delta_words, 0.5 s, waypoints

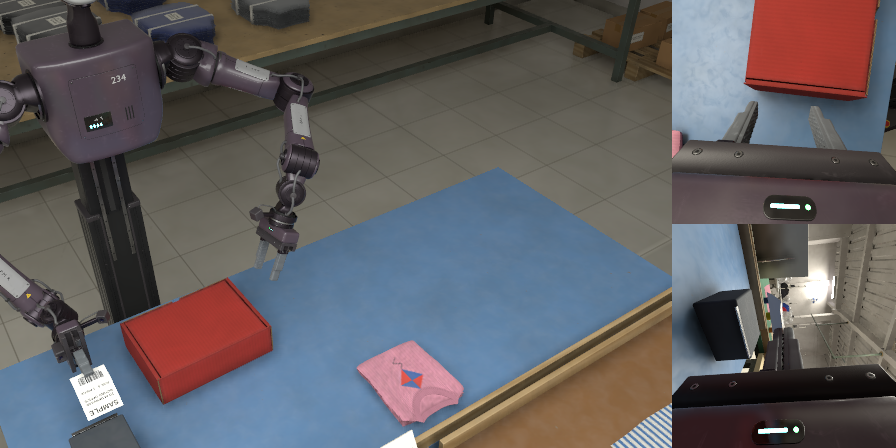R -549 1202 1080, 55 0 -83, 0 -100 0, 0. L -182 1170 1385, -31 88 -37, -61 12 79, 61. Base. Camera 1350, -1 60 80, 100 1 0

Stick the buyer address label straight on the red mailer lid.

R right 107 up 20 away 168 tipaway 5 ccw 1 tipleft 3 open 4 L right 0 B500500500
